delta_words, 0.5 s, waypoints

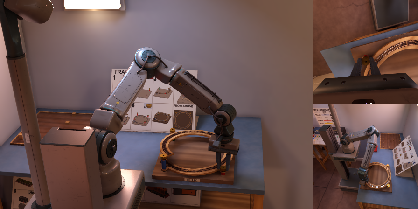R 213 983 1453, -1 100 -1, -93 -1 36, 23. Base. Camera 1039, -2 44 90, 100 5 0

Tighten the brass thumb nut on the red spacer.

R right 0 cw 23 close 5 B500500500
